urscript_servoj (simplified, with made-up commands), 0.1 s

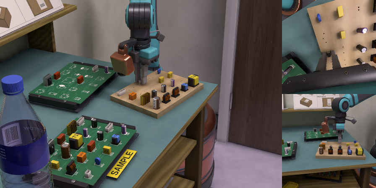R joints -32 -9 117 0 71 36, 478 263 879, 0 0 -100, 7 100 0, 17. Camera 1655 1109 1582, -72 -52 -46, -58 82 -2
servoj([-0.5622, -0.1490, 2.0420, 0.0017, 1.2442, 0.6305])
rq_move(217)

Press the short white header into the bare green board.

servoj([-0.5623, -0.1468, 2.0429, 0.0015, 1.2436, 0.6360])
